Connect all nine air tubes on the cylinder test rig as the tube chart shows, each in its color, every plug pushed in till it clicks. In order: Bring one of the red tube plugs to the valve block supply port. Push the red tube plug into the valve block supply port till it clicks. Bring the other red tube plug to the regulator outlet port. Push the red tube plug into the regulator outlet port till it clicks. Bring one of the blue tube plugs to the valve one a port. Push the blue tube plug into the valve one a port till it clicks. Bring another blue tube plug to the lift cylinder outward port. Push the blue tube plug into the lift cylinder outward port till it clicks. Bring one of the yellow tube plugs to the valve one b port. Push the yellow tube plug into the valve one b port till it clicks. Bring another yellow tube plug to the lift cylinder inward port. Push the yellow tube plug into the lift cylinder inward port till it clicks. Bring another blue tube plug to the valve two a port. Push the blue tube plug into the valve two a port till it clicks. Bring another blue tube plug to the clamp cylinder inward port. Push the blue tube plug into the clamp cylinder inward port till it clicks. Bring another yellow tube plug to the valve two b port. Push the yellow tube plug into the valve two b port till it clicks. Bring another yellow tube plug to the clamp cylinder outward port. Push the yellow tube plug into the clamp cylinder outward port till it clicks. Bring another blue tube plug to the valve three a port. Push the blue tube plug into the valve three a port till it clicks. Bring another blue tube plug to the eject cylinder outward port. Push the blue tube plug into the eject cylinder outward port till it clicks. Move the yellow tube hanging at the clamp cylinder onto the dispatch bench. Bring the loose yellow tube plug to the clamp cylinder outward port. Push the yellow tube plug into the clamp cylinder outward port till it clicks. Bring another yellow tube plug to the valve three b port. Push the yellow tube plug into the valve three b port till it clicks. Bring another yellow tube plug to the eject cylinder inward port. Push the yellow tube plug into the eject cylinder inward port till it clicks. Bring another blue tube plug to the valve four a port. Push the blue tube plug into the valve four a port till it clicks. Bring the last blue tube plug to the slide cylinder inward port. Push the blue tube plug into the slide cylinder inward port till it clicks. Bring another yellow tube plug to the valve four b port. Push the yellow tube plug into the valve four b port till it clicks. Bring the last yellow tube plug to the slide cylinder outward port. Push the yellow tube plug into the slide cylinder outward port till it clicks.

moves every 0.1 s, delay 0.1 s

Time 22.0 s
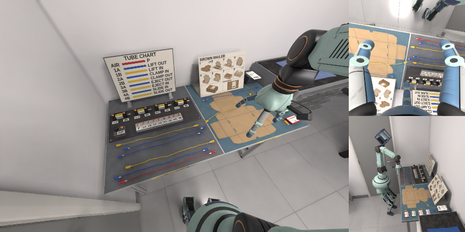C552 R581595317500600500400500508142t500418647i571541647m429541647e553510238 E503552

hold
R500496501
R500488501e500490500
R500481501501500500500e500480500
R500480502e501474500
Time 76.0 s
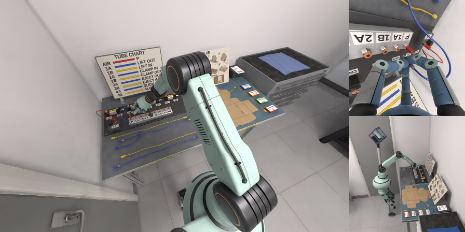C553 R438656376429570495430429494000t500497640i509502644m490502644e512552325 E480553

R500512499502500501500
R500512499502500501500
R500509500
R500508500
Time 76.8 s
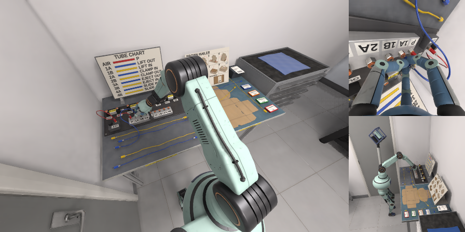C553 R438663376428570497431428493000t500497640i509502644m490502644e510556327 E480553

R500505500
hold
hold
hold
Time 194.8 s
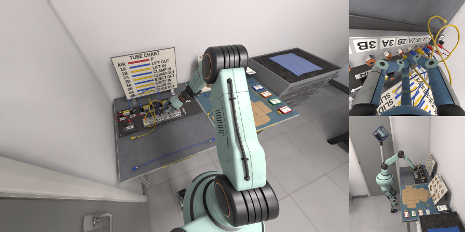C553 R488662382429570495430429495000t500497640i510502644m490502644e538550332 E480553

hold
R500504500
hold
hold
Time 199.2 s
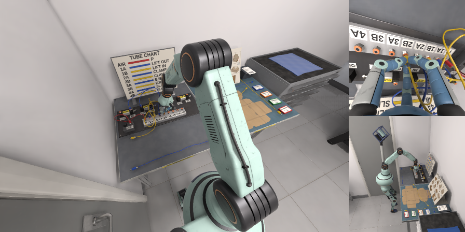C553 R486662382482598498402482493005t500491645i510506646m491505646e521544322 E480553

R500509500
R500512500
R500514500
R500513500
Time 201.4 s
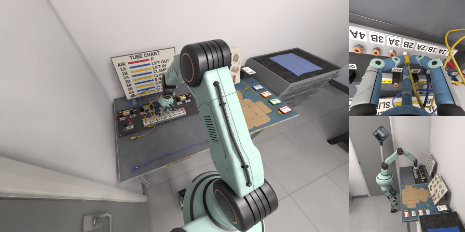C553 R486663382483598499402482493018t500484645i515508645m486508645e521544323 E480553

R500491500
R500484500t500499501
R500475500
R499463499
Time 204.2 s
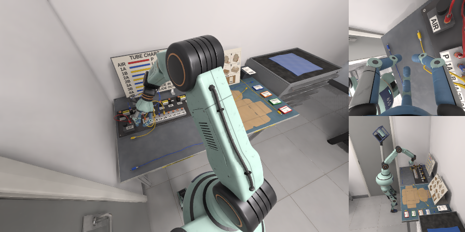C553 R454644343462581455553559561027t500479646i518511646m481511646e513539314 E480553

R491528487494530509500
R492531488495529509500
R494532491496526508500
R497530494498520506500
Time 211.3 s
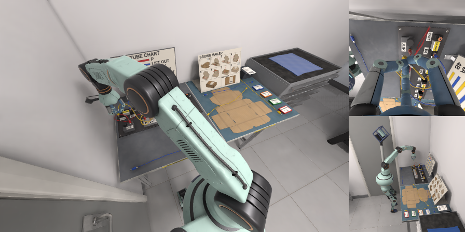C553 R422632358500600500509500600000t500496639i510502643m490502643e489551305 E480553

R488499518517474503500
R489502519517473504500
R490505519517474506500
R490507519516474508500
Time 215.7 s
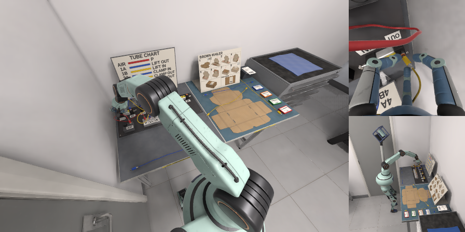C553 R406660385457588520420453538029t500478647i519511647m480512647e488568318 E480553

R499499501497500492500
R500500500499500496500
hold
hold
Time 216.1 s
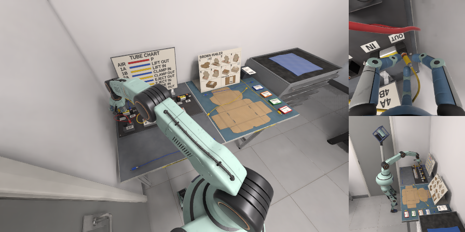C553 R407660386469594516416465541028t500478647i519511647m481511647e485575318 E480553

R499500500
hold
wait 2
R498499500t500505500i495497500m505497500
R497499501
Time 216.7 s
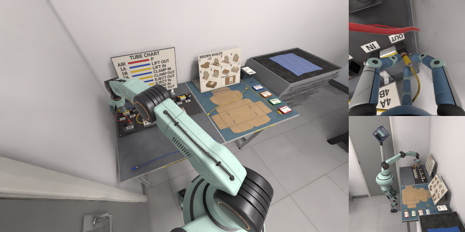C553 R406660386469594516416465541028t500478647i519511647m481511647e485576318 E480553

Rt500505500i495497500m505497500
R500500500t500505500i495497499m505497499
Rt500505500i495497500m505497500
Rt500505500i495497500m505497500
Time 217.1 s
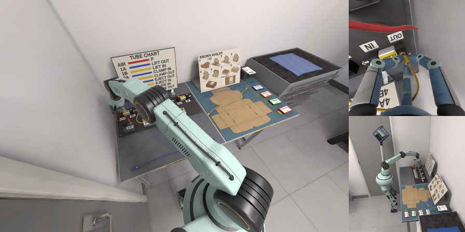C553 R406660386469594516416465541015t500484647i513508647m487508647e485576318 E480553

Rt500500499i500499500m505497500
Rt500513494i483490490m516490490
R500502500t500526485i469482475m530482475
R501502500t500528483i466481471m532482471
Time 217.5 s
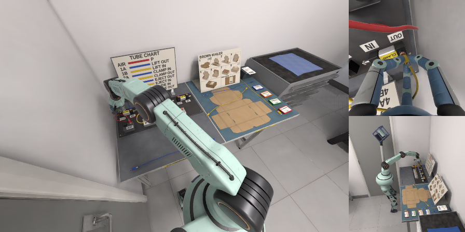C553 R406659386469594516416465541009t500487646i511506647m491505647e484576318 E480553

R501504500t500526484i468482473m530483473
R500508501t500527481i465480468m533480468
R500511501t500530478i463478463m536479464
R500514500t500530478i462477462m537478462
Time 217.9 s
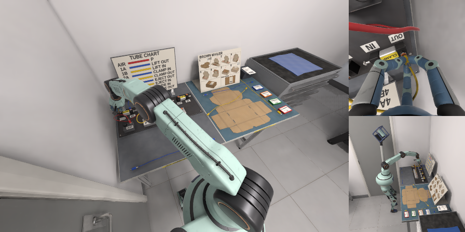C553 R406660386469594516416465541006t500490645i510507647m492506646e484576319 E480553

R499515500
R499513501
R499513500
R499512500499500499500
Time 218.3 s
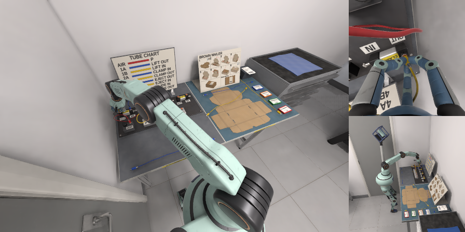C553 R406662387468593516416465541005t500491645i510507646m492507646e484577319 E480553

R499508501
R499504501
R499501500
R499499500
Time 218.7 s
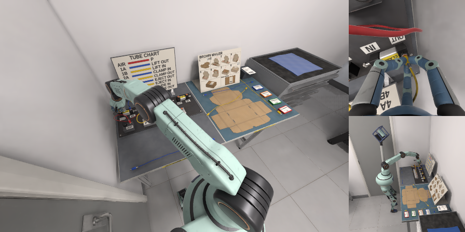C553 R406661386469594516416465541005t500491645i510507646m492506646e484577319 E480553

R499499500
Rt500528480i464478465m535479465
Rt500523486i469481474m530482474
Rt500522487i470482476m528483476
Ri471482476
Rt500515491i478487484m520488484
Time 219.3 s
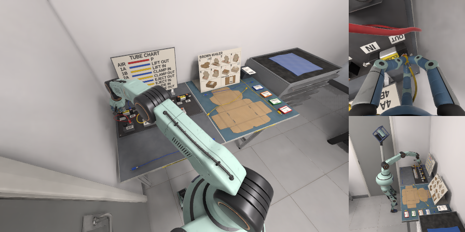C553 R406661386469594515415466541006t500490646i510506647m491506647e485577318 E480553

R499501500t500501497i495497495m504497495
Rt500491501i507504500m492504500
Rt500490501i509505500m490506500
R500499500t500490502i510505501m490506501
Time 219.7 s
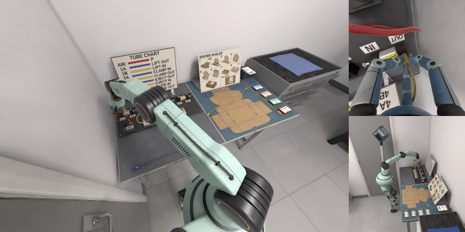C553 R406661386469594515415466541014t500484646i513507646m488507646e484577318 E480553

R500496500t500495501i505503501m492505501
R501493500t500499500
R501489500i499500500
R500480500
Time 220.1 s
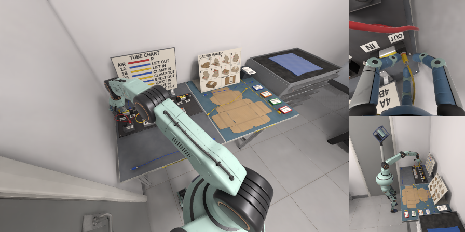C553 R406659386469594515416466541031t500477647i520511647m478512647e485576318 E480553

R501469500t500501500m500501500
R507458498m501500500
R516451496m501500500
R531452492499498497500m502500500
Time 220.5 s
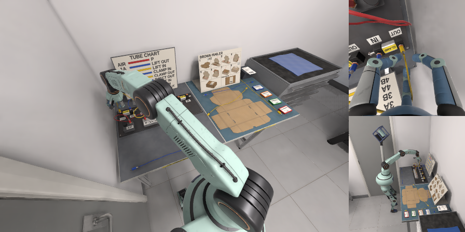C553 R408646385469594515415466541030t500478647i519511647m478511647e487569317 E480553

R546456488498496494500
R556474483496494490500m502499500
R559484483495492487500
R559491482494491485500m501499500
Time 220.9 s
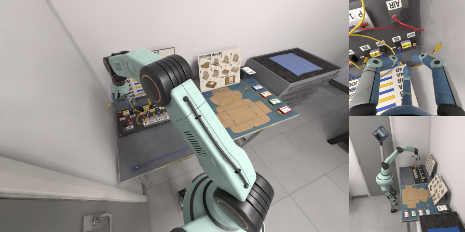C553 R428631379478597510410476536028t500479647i519511647m480511647e497549312 E480553

R559495482494491485500
R561498482495491485500
R561500482496491484500
R561502481496491484500
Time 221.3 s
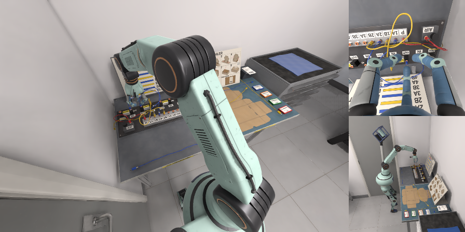C553 R454628370497600501403497525028t500479647i519511647m481511647e507537308 E480553

R561504481497491484500
R560506481497491484500
R561508481498491483500
R559509482498492484500
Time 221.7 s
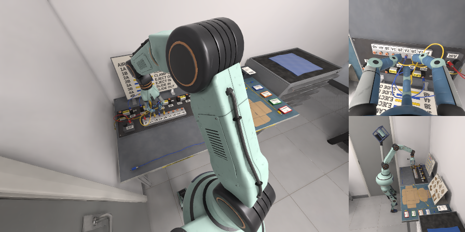C553 R480630361519598498402519511027t500479647i519511647m481511647e514529302 E480553

R560510481499491484500
R559512481500491484500
R559514481500492484500
R559516481500492484500
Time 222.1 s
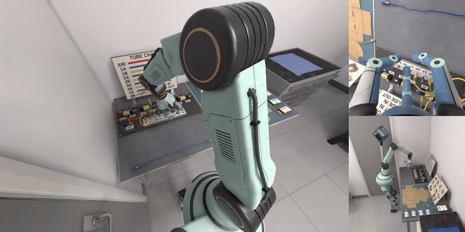C553 R506635353540592501408540499027t500479647i519511647m481511647e520524298 E480553

R558518481501492485500
R557521482501492486500
R558525482501491486500
R555529483502492486500
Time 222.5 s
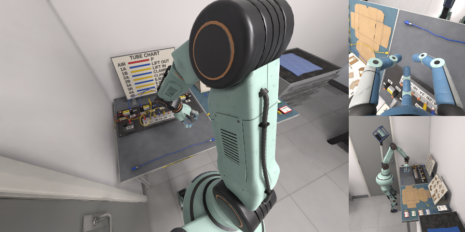C553 R532643345558581508419558489027t500479647i519511647m481511647e524522296 E480553

R551533484503493487500
R542536487503493488500
R532537490502494491500
R520531494501496495500
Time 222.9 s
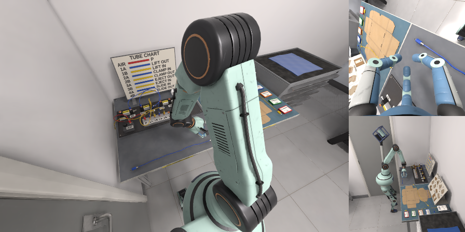C553 R552656339570569517433572484027t500479647i519511647m481511647e521529305 E480553

R511524497
R505513499
R501505500
R500502499500500500500
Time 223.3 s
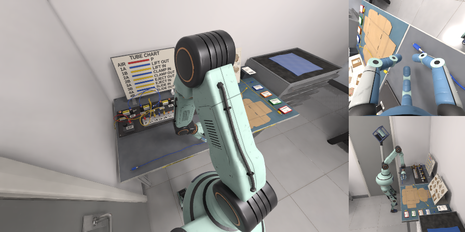C553 R556665338572567519435574482027t500479647i519511647m481511647e518537314 E480553

hold
hold
hold
R506505496
R512510491500499500500
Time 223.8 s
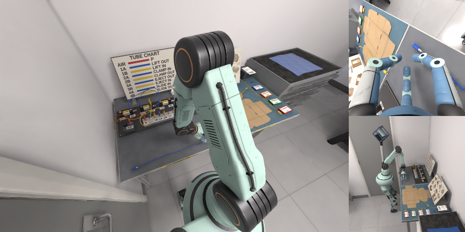C553 R556665337572567519435574482027t500479647i519511647m481511647e517538315 E480553

R517514490500498500500
R517515490500498500500
R514514493500498500500
R510512497
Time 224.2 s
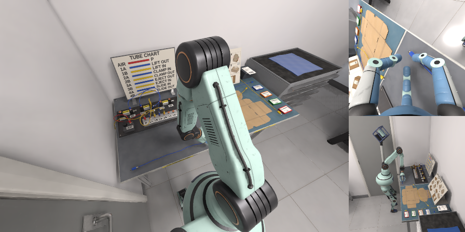C553 R562671333571567520436574481027t500479647i519511647m481511647e518542320 E480553

R505510499
R501508500
R500506500
R500505500
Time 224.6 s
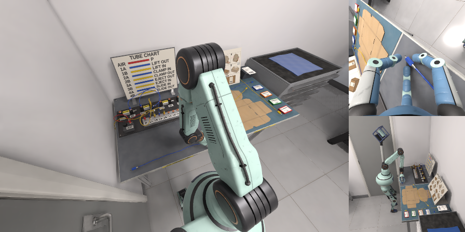C553 R565675333571567521436574480027t500479647i519511647m481511647e518547324 E480553

Rm500501500
hold
hold
R500502500t500511500i491496501m510497500
R499502500t500509496i491496496m511496495
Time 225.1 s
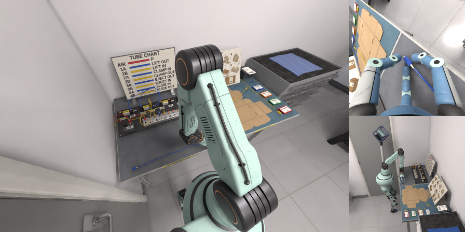C553 R565676333571567521436574480026t500479647i518509646m481508646e518548324 E480553

Rt500520489i476488485m526488484
Rt500528481i466482470m535481470
Rt500525483i466483470m534483470
hold
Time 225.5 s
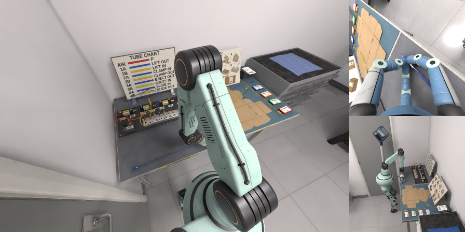C553 R565676332571567521436574480002t500495640i511502643m490502643e518548325 E480553

Rt500520486
Ri466484469m534483469
R500498501m534483468
R500495501t500518486
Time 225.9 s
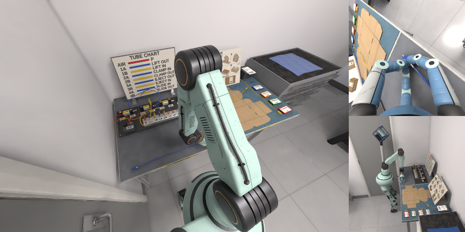C553 R565676332571567521436574480000t500497640i510503644m491503644e518548325 E480553

R500489500t500518487m533484469
R500484500i467484470m533484470
R500484500
R500486500
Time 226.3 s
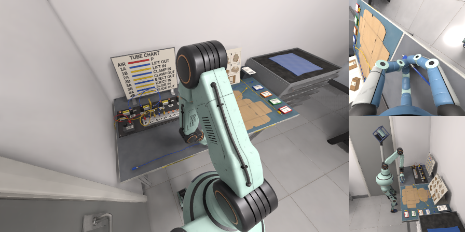C553 R564672333571567521436574480000t500497640i510502644m491503644e519544321 E480553

R500491500t500517488i468485471m532484471
hold
hold
Rt500516488i468485472m531485472
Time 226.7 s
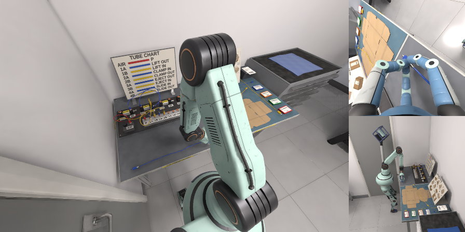C553 R565668333571567521436574480000t500497640i510503644m491503644e521539318 E480553

Ri469485473m531485473
Rt500516489
R499497500t500517487i467484470m533484470
R499485501500500501500t500518486i466484468m534483468
R497471503499501504500
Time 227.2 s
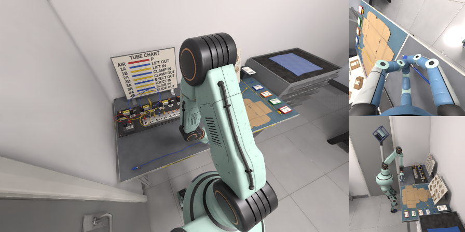C553 R564667333571567521436574480000t500497640i510503644m491503644e521539318 E480553

R492458508497503510500
R486450514495506517500
R478450521494508522500
R469454527494508525500
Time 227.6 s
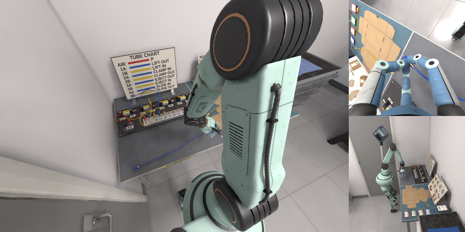C553 R559649337558580514422560482000t500497640i510502644m491503644e532522299 E480553

R462462533494508528500
R457468537494509531500
R455478538495509532500
R454485538497509532500
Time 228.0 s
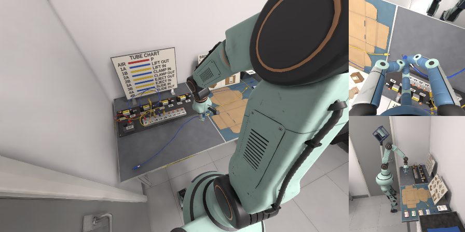C553 R542634351521598502403521490000t500498640i510502644m491503644e541515286 E480553

R454494537498509532500
R453500537499509533500
R453508537500509533500
R454515535501510533500
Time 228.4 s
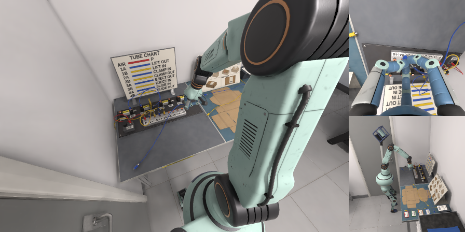C553 R521631367476597501403476502000t500498640i510502644m491503644e542518295 E480553

R456524533502510533500
R459532530503509531500
R468539524503507524500
R479541516503505515500
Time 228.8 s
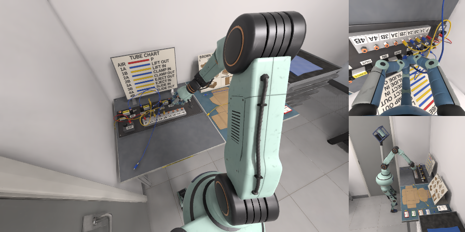C553 R501642381437577509424436512000t500498640i510502644m491503644e543529313 E480553

R489534508502503508500
R495525503
R498514500500501501500
R499507499
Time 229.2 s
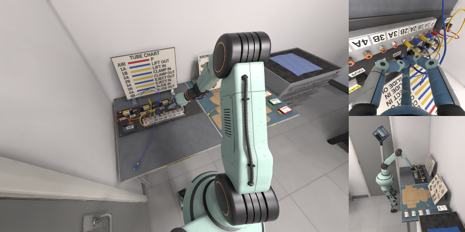C553 R497654385430570513431429513000t500498640i510502644m491503644e542540325 E480553

R500503499
hold
hold
hold
R500508499
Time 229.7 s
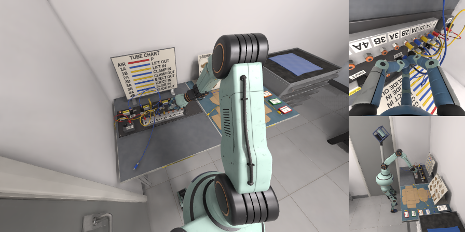C553 R497655384430570514431429513000t500498640i510502644m491503644e542541325 E480553

R500515499
R500514499
R500510500
R500508499
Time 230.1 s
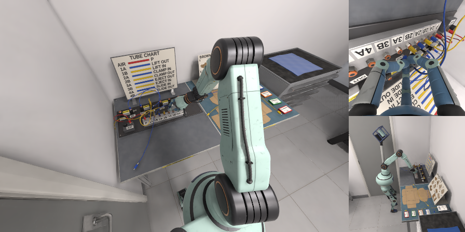C553 R497660384430570514431429513000t500498640i510502644m491503644e542544328 E480553

R500507500
R500507500
R500507500
R500506500
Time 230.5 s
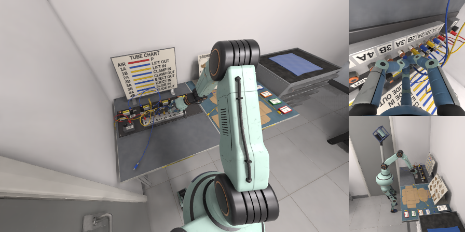C553 R497662384430570514431428513000t500498640i510503644m490503644e542546329 E480553

R500505500
hold
hold
R501502500
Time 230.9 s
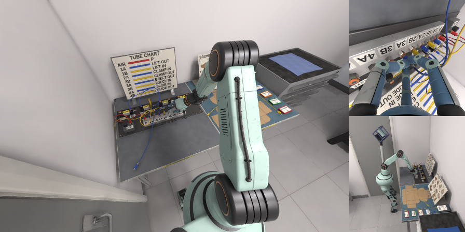C553 R497663384429570514432428513000t500499639i510503644m490503644e542546330 E480553

R502500500
hold
hold
hold
R499500500
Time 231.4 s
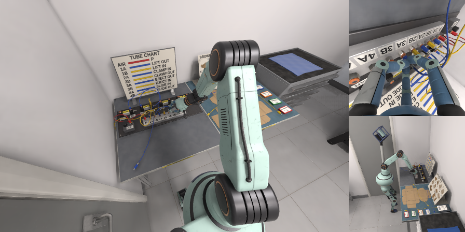C553 R497663384430570514431428513000t500498640i510503644m490503644e542546330 E480553

R497500500
hold
hold
hold
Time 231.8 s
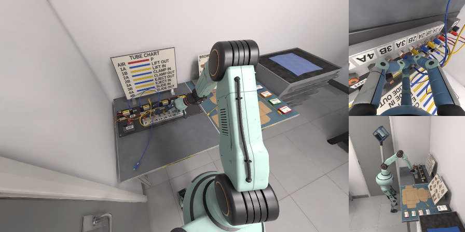C553 R496663384430570514431429513000t500499639i510503644m490503644e541546329 E480553

R500499500
hold
R501501500
R501503500
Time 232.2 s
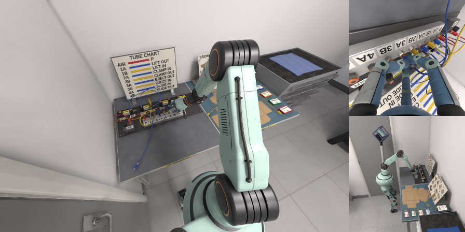C553 R496663384430570514431429513000t500498639i510503644m490503644e542546329 E480553

R500503500
hold
hold
R500501500t500514490i469485472m531484472
R500500500500500499500t500501498i482493487m518492487
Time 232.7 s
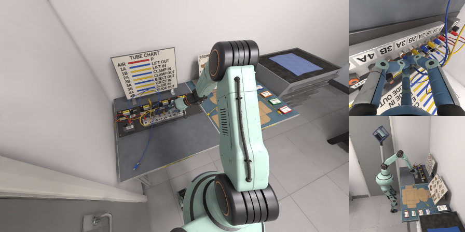C553 R496663384430570514431428513000t500499639i510503644m490503644e542546330 E480553

R499499500499500493500t500486505i501504499m499503499
R497499500497500487500t500481507i508508503m491508503
R496498500497500484500i509510503m490510503
R496497501497500483500i510509503m490509503
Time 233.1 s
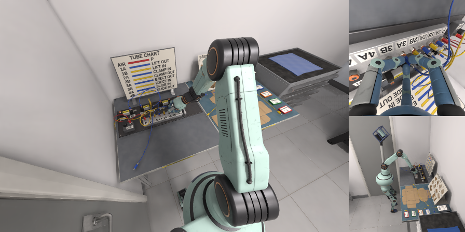C553 R496663384439578511423438515016t500483645i514507645m486507645e539544328 E480553

R496498501497500483500i504503501m496503501
R496498501497500483500i500499500m500499500
R495498501497500484500
R495499501497500484500
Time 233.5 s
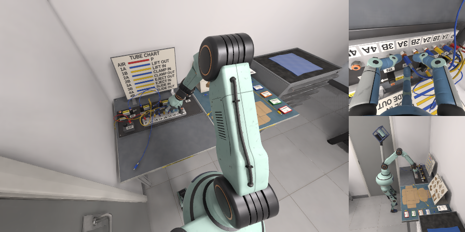C553 R495662384460591507410459517029t500479647i519511647m480511647e533541324 E480553

R496499501497500484500
R497499500498500485500
R499500500499500490500
hold
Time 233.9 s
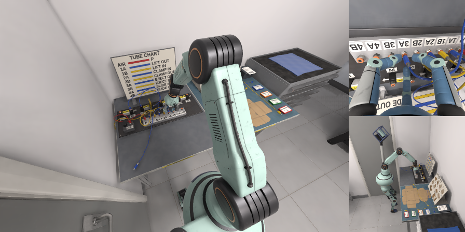C553 R494662384480598504404480518027t500479647i519511647m481511647e526541322 E480553

hold
R500500500500500499500
hold
hold
